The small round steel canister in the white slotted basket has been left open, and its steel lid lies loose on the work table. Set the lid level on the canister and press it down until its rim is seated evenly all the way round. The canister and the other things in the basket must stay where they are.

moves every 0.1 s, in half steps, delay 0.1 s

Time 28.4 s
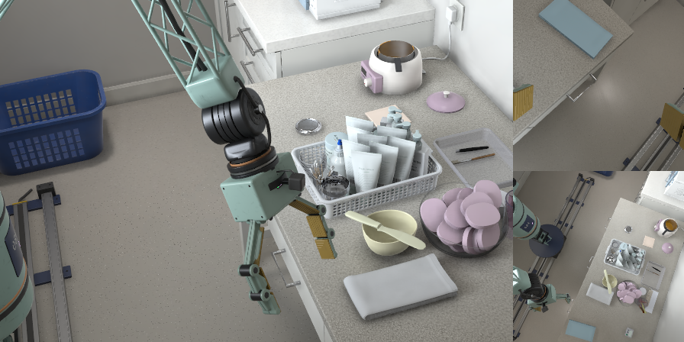C538 R503768506530589466441490420176e422590548

hold
R501498511498500499500
R500496528496502499500
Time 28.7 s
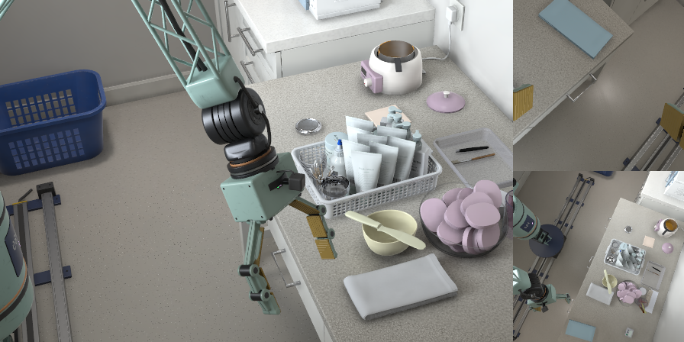C538 R503768506530589466441490420176e422590548

R500492554493502496500
R500490572490502497500
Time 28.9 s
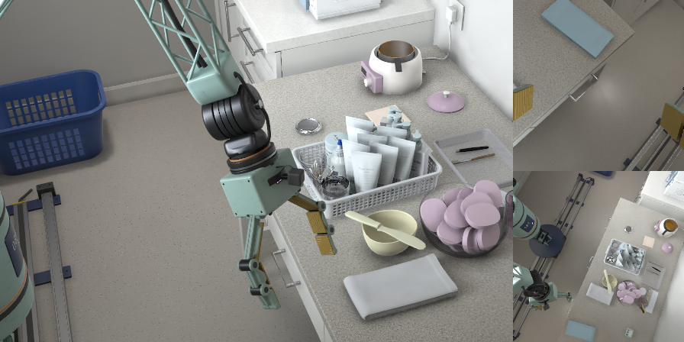C538 R503768509531589465441489420176e423589550

R499488590488502493500
R499488602486500491495
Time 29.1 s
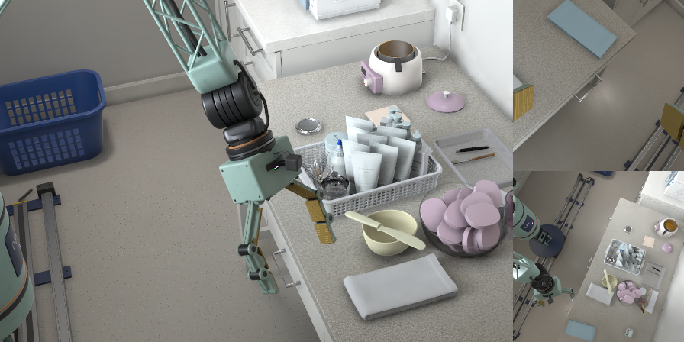C538 R503767519532586461440487421176e423588557

R500488608488498490500
R500488608490496490495
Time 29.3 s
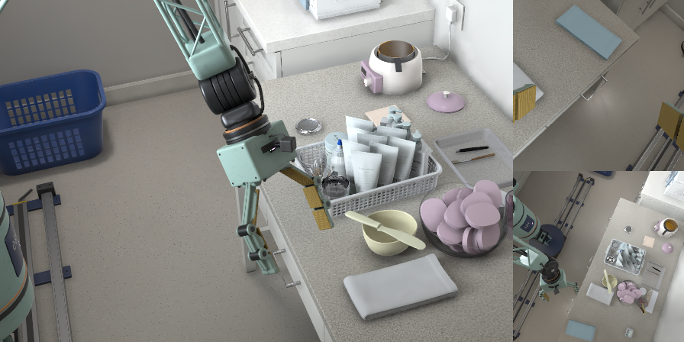C538 R503765530536583457440485422171e423588566

R500490608493494489500
R500490608494492488493
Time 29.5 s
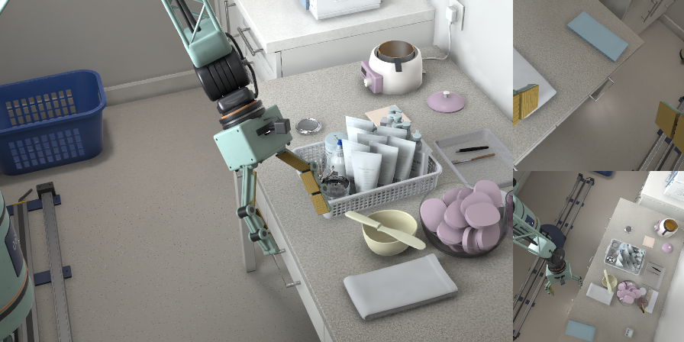C538 R503764541539580455440485421166e423588575

R498490610496492486500
R498492610497490487493
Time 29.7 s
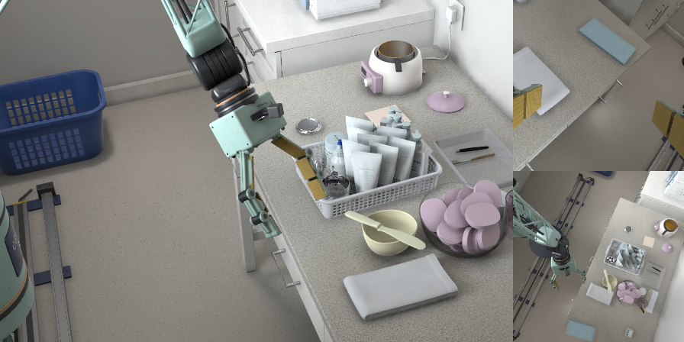C538 R503763553545577454442486420159e423588584

R498492610499488489500
R500494608500486490493
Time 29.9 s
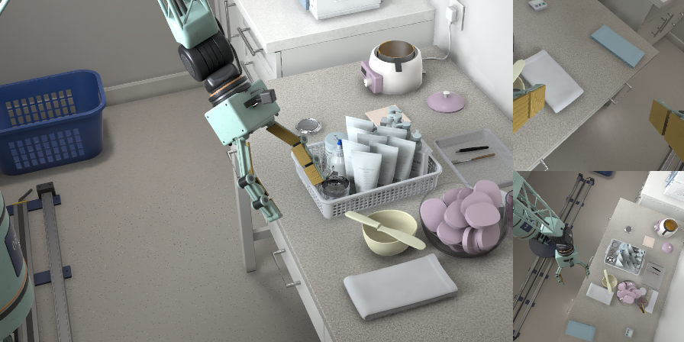C538 R503762564550574455444488418151e422588592

R500494608502486491500
R498496610504486493492
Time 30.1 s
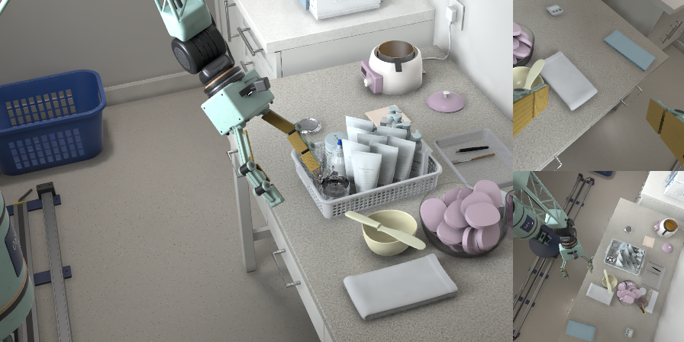C538 R503761573553572456446489416144e420588600

R498498610504484493500
R500498608504484493492
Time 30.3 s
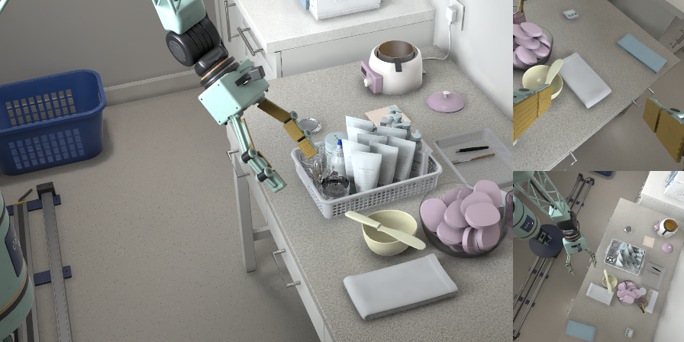C538 R503760587559570460451491413136e419589607

R500500608502484494500
R501502609503484497493
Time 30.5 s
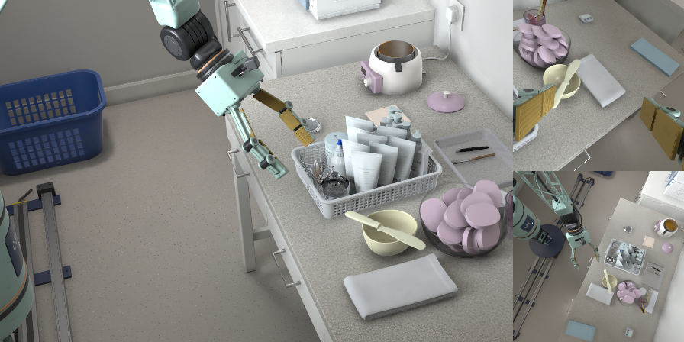C538 R502760599563569463455493411128e417589614

R500504611504484498500
R498504610504484498493
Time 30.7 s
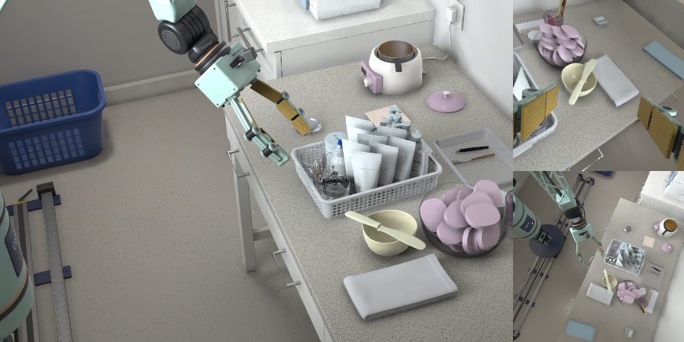C538 R502761611565568467460494409121e415590621

R498506610504482498500
R500510608504482498496
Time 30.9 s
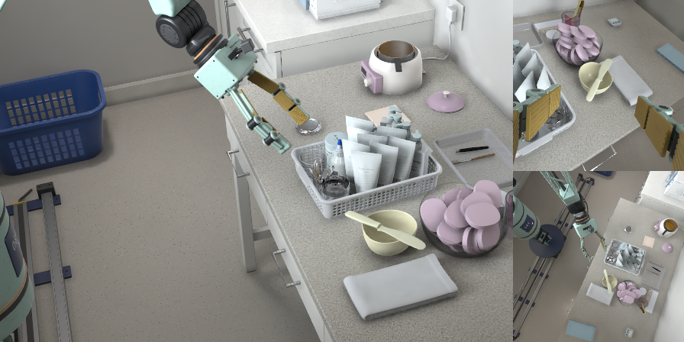C538 R502761619567568470464494407113e413591627

R501512607504484498500
R501514609504484498496
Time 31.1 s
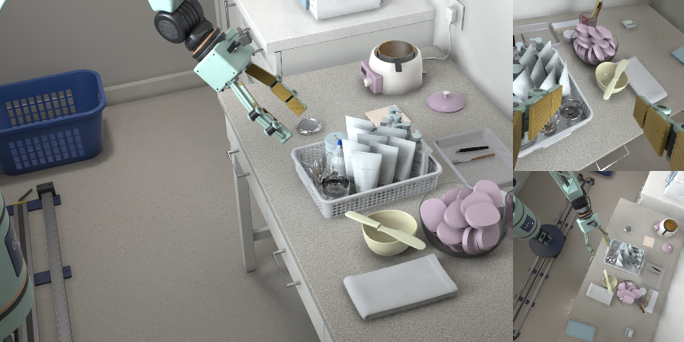C538 R502762631569568474469495405109e412593632

R500516611501484498500
R498520607503484497500
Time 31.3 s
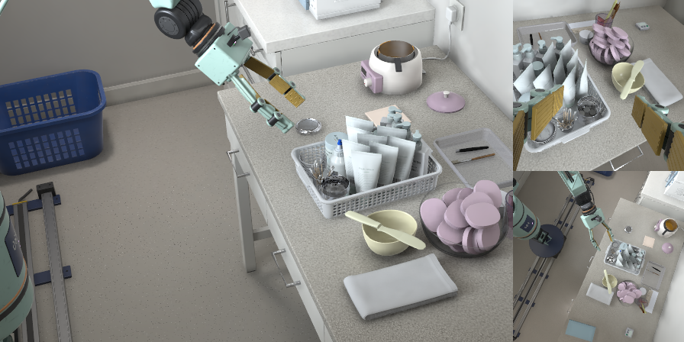C538 R502764645571567479475496403105e410595638

R501526607504486498500
R502528605504486498500
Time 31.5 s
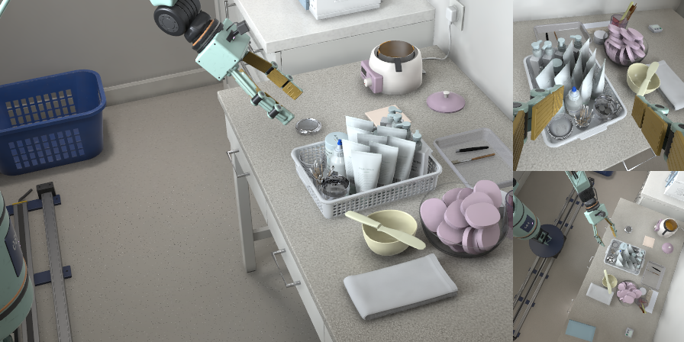C538 R502766657572567482480496402105e409598645

R501532607504486498500
R502536605504486498500
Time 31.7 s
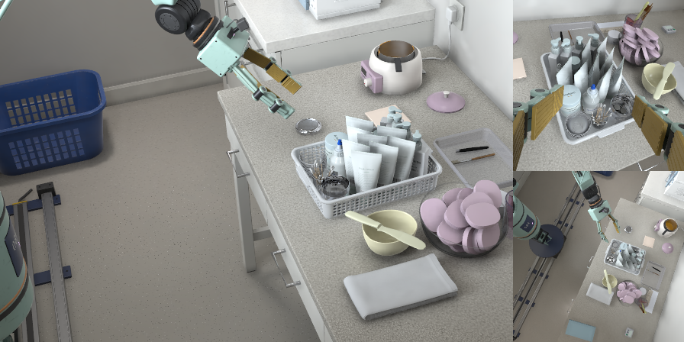C538 R502769668573566486483497401105e409601651

R503542601504486498500
R504546599504486498500
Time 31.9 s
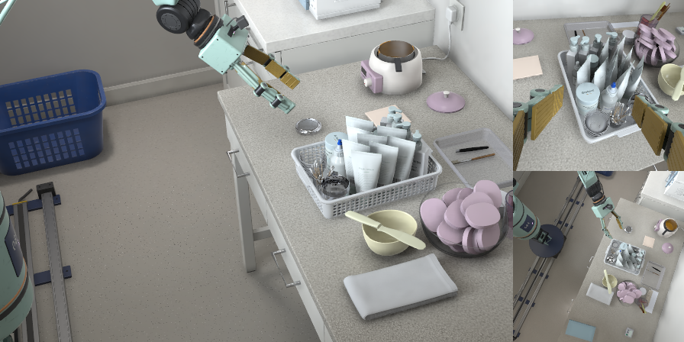C538 R502773679574566489487498401105e408606657

R503552598504488498500
R504556593504490498500
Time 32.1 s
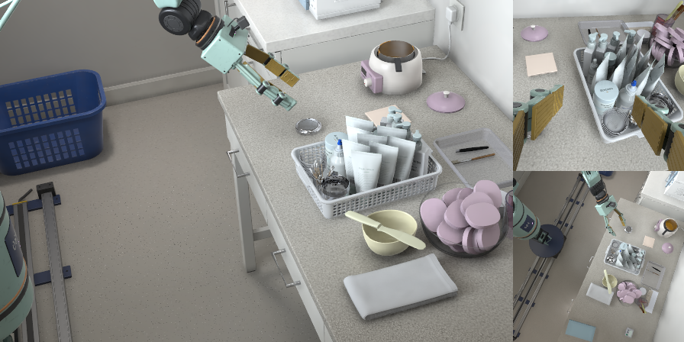C538 R502778689575566492491498400105e409611663

R505562589503490500500
R506568585503490500500
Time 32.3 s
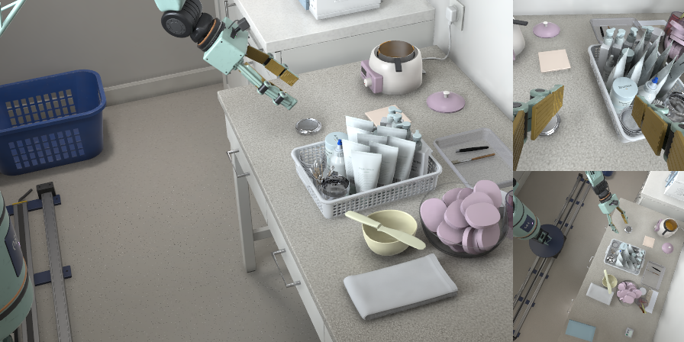C538 R503783696575565494493499400105e409618670

R506574578503490500500
R507582573503490500500
